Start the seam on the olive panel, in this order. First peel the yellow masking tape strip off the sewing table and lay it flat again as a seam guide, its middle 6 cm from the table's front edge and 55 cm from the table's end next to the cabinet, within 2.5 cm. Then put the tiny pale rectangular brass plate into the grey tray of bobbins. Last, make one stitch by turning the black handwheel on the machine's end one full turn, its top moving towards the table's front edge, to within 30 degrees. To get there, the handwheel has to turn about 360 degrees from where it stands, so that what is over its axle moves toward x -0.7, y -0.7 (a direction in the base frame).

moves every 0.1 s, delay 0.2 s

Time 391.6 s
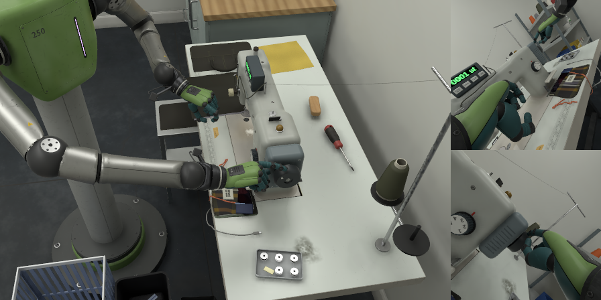C548 R530736431563578498576439524000t532578595i527619617m506540564r490537559l478537555e402689415 L491752512544586473427551546012t518472607i518434608m506456574r490460566l478461559e425724618

R498515500497499494500i502483506
R499515500497499494500i502481506
R501519499496500491500i501480506
R501523499495500488500i501480506
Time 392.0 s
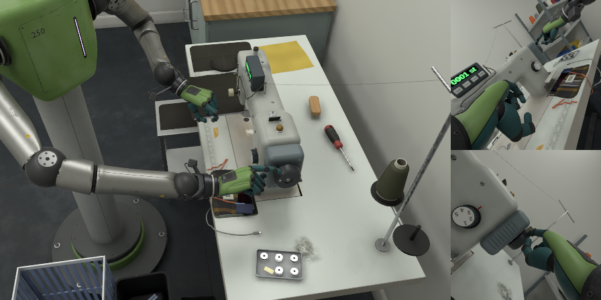C548 R528739430573568496566430526000t532578595i528616618m506540564r490537559l478537555e399695415 L491752512544586473427551545012t518472607i518434608m506456574r490460566l478461559e425724618

R493519499496500494500i501480506
R486507499498501503500i501480506
R490487499500501509500i500494502
R496472499501501513500i499509498e486489480
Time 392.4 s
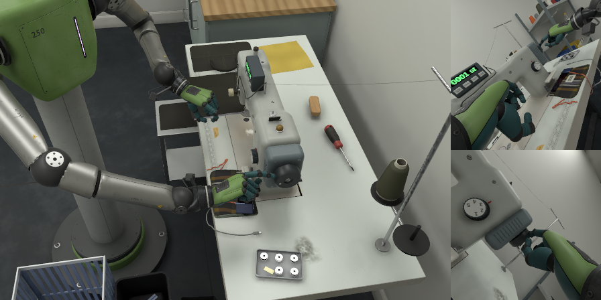C548 R526744429584555494554421529000t532578595i529604623m506540564r490537559l478537555e399700419 L491752512544586473427551545012t518472607i518434608m506456574r490460566l478461559e424724618

R503473500501501513500i499511497e496488488
R507480503502499511500i499511497e507480494
R510483504502499510500e518463496
R514486504502500511500i500503499e527448501
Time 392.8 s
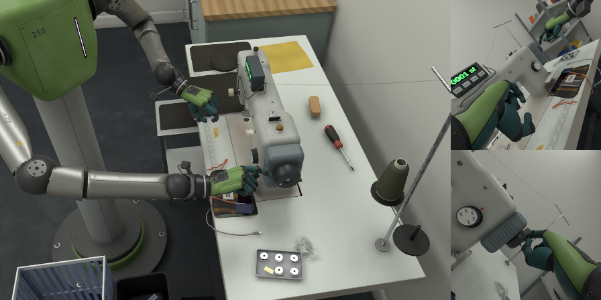C548 R524737429574567494566430527000t532578595i529604623m506540564r490537559l478537555e393697412 L491752512544586473427551545012t518472607i518434608m506456574r490460566l478461559e425724618

R519487503502501514500
R522487501502501516500
R521491502501501516500
R515497502501501516500
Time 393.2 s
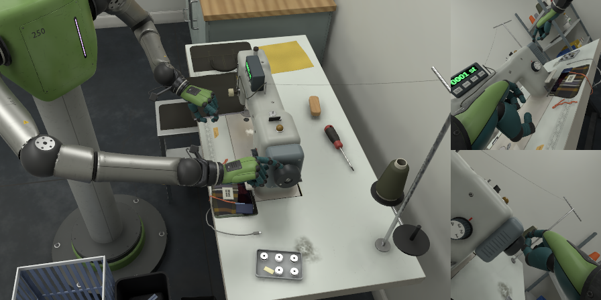C548 R530730432561579497577442525000t532578595i529610621m506540564r490537559l478537555e404678413 L491752512544586473427551545012t518472607i518434608m506456574r490460566l478461559e425724618

R508502502501501515500
R501505500501501514500e513495519
R496507500501501513500e507499512
R492509498500501506500e499501499
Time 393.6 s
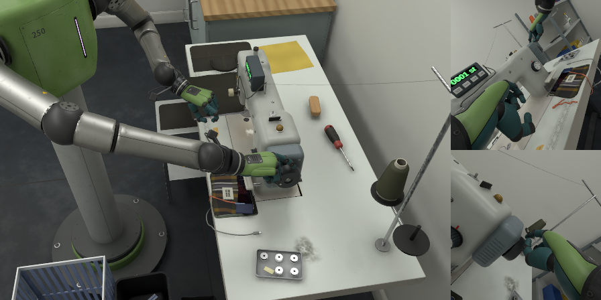C548 R536729433541591499589461523000t532578595i529610621m506540564r490537559l478537555e416667425 L491752512544586473427551545012t518472607i518434608m506456574r490460566l478461559e425724618

R490513498499500494500e488506481
R488516498498499486500i500495502e481513473
R487517498498498483500
R489516499498498483500i500489505
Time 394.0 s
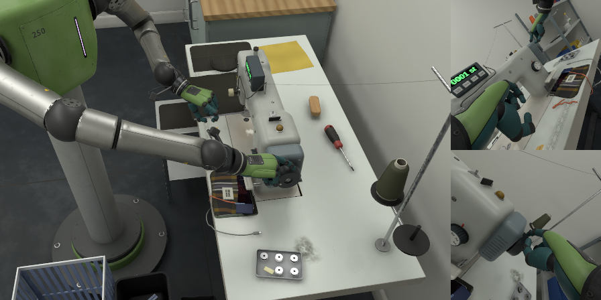C548 R533731432536593500591465521000t532578595i529619617m506540564r490537559l478537555e415667424 L491752512544586473427551545012t518472607i518434608m506456574r490460566l478461559e424724618

R491516500498499484500i500487506
R493517499497499485500i501485507
R494519498496499485500i501484507e483544501
R494522497496500484500i502483507
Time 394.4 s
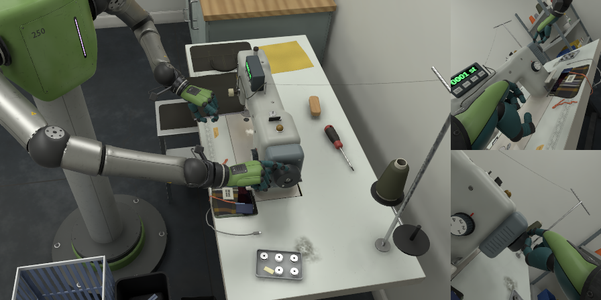C548 R530736431559581498579443524000t532578595i528621616m506540564r490537559l478537555e405680415 L491752512544586473427551546012t518472607i518434608m506456574r490460566l478461559e425724618

R497524498496500483500i501481508
R498525499496499484500i501481508
R491517499i501480508
R484506499498500502500i501480507
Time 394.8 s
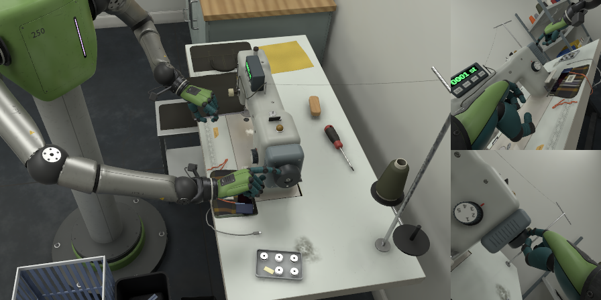C548 R528741430578562494561425527000t532578595i529620617m506540564r490537559l478537555e401695417 L491752512544586473427551545012t518472607i518434608m506456574r490460566l478461559e425724618

R488500499i500481505
Ri499503499
Ri499510497
hold
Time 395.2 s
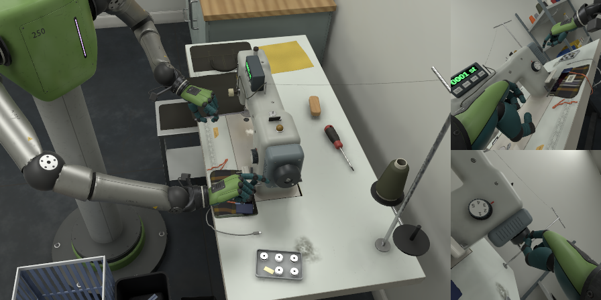C548 R524744429582557494556423529000t532578595i530598625m506540564r490537559l478537555e396698415 L491752512544586473427551545012t518472607i518434608m506456574r490460566l478461559e424724618

Ri500506498
Ri500503499
hold
hold
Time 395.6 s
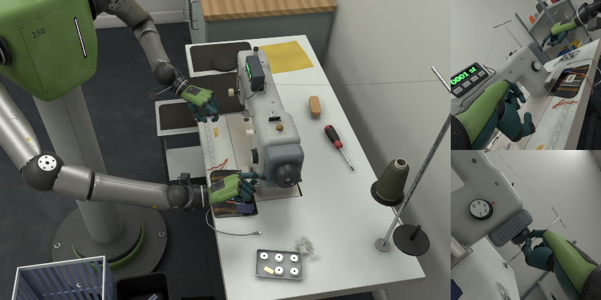C548 R524744429582557493557423529000t532578595i529608622m506540564r490537559l478537555e396698415 L491752512544586473427551545012t518472607i518434608m506456574r490460566l478461559e424724618

hold
hold
hold
hold
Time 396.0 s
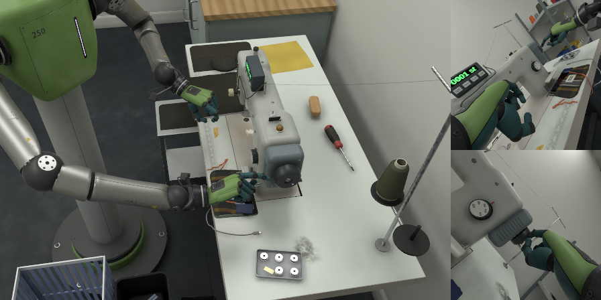C548 R524744429582557493557423529000t532578595i529609621m506540564r490537559l478537555e396698415 L491752512544586473427551545012t518472607i518434608m506456574r490460566l478461559e424724618

hold
hold
hold
hold
hold
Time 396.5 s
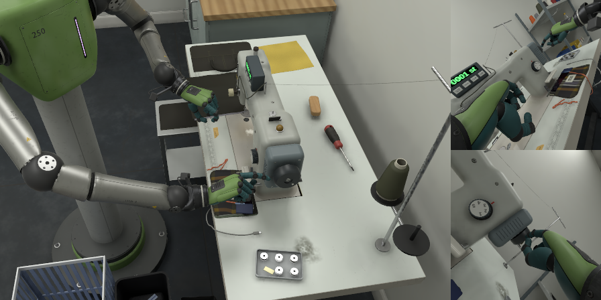C548 R524744429582557493557423529000t532578595i529609621m506540564r490537559l478537555e396698415 L491752512544586473427551545012t518472607i518434608m506456574r490460566l478461559e424724618

hold
hold
hold
hold
hold
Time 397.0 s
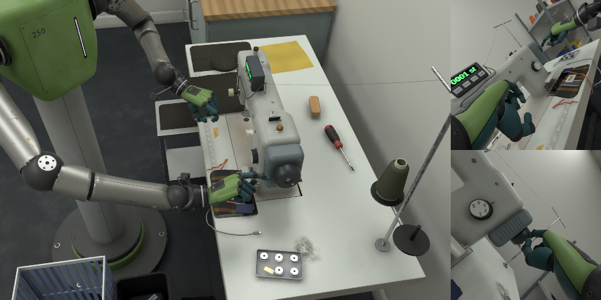C548 R524744429582557493557423529000t532578595i529609621m506540564r490537559l478537555e396698415 L491752512544586473427551545012t518472607i518434608m506456574r490460566l478461559e424724618

hold
hold
hold
hold
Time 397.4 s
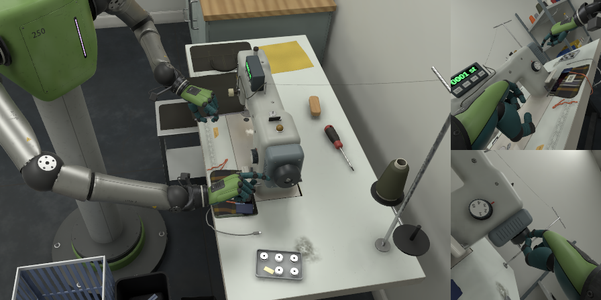C548 R524744429582557493557423529000t532578595i529609621m506540564r490537559l478537555e396698415 L491752512544586473427551545012t518472607i518434608m506456574r490460566l478461559e424724618

hold
hold
hold
hold
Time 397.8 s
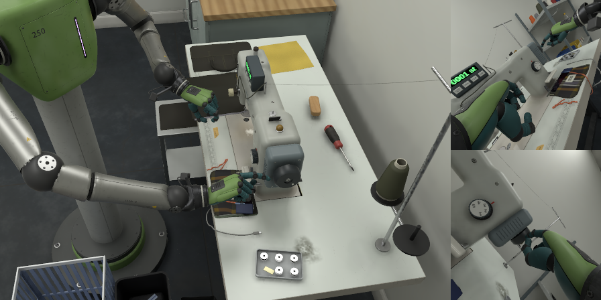C548 R524744429582557493557423529000t532578595i529609621m506540564r490537559l478537555e396698415 L491752512544586473427551545012t518472607i518434608m506456574r490460566l478461559e424724618

hold
hold
hold
hold
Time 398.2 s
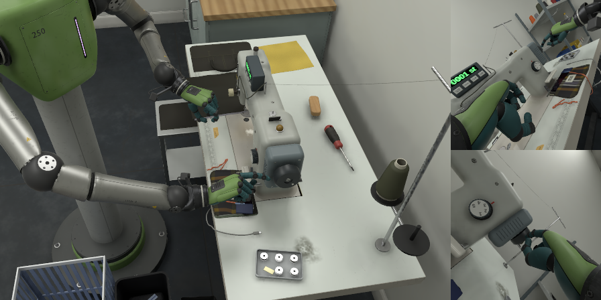C548 R524744429582557493557423529000t532578595i529609621m506540564r490537559l478537555e396698415 L491752512544586473427551545012t518472607i518434608m506456574r490460566l478461559e424724618

hold
hold
hold
hold
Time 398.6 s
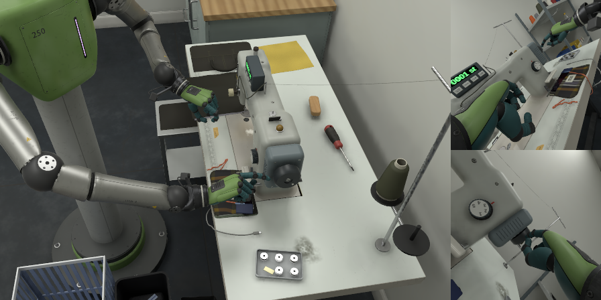C548 R524744429582557493557423529000t532578595i529609621m506540564r490537559l478537555e396698415 L491752512544586473427551545012t518472607i518434608m506456574r490460566l478461559e424724618

hold
hold
R502491500500500498500
R506483500499500496500
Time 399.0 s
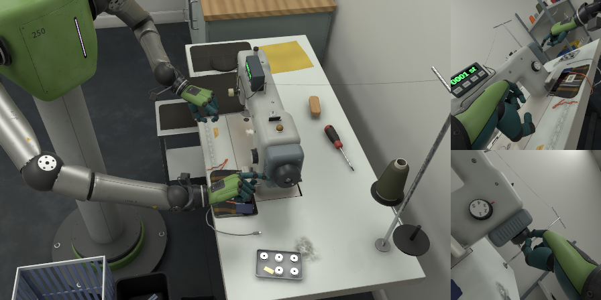C548 R524744429582557493557423529000t532578595i529609621m506540564r490537559l478537555e396698415 L491752512544586473427551545012t518472607i518434608m506456574r490460566l478461559e424724618

R512485501499500497500
R516493503500500498500
R515501503
R512506502
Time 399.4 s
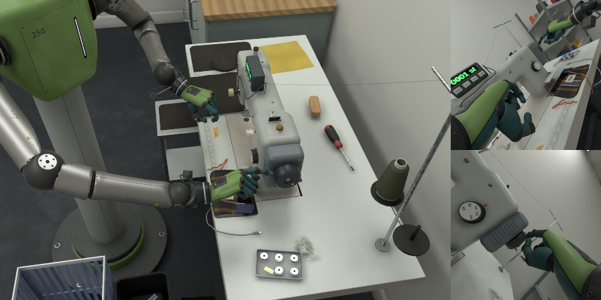C548 R526739429584554493554421530000t532578595i529609621m506540564r490537559l478537555e398697415 L491752512544586473427551545012t518472607i518434608m506456574r490460566l478461559e425724618

R508505501500500501500
R506504502500501505500
R505500502501501512500i501496502
R504496502502500518500i502495502
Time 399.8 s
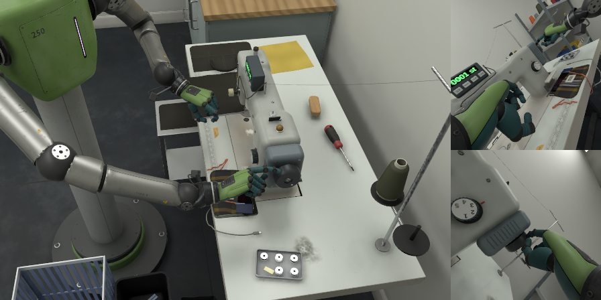C548 R531739430585553493552420530000t532578595i528614620m506540564r490537559l478537555e403696421 L491752512544586473427551545012t518472607i518434608m506456574r490460566l478461559e425724618

R503495502503500520500i502491504
R503495503502501521500i502489505
R503496503501500519500i502488505
R502496503501500516500i502490504e504496503
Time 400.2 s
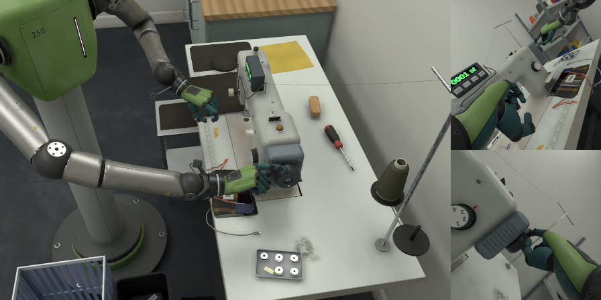C548 R532737431573569496567431526000t532578595i528617618m506540564r490537559l478537555e404690418 L491752512544586473427551545012t518472607i518434608m506456574r490460566l478461559e424724618

R501494502501500512500i502487505e501503503
R499492501500500507500i501488504
R498489501499500504500i501489504
R497487500i500492502
